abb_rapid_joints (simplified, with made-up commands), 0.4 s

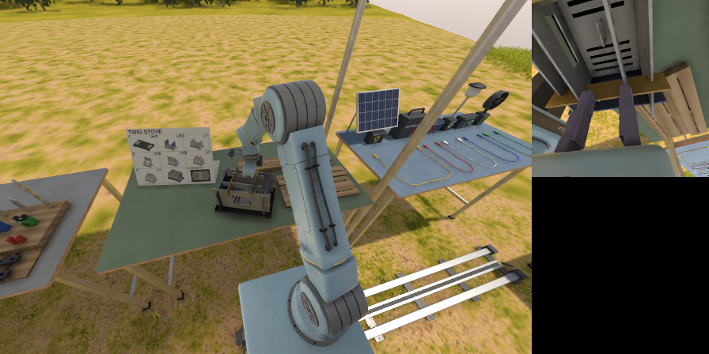R joints -9 32 0 102 -14 53 109, 561 79 193, 0 0 -100, 92 -39 0, 31. Torso joints 573. Base. Camera 18 164 741, 67 -18 -72, -26 -97 0
MoveAbsJ [-8.8,32.4,0.3,102.4,-14.5,52.6,108.8], v10, fine, tool0;
g_MoveTo 30.7;
Set_torso [573.2];
Set_base [0.0,0.0,0.0];

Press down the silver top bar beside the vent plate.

MoveAbsJ [-13.0,29.7,-0.1,97.2,-16.9,62.2,109.7], v200, fine, tool0;
g_MoveTo 71.4;
Set_base [0.0,-0.1,0.0];
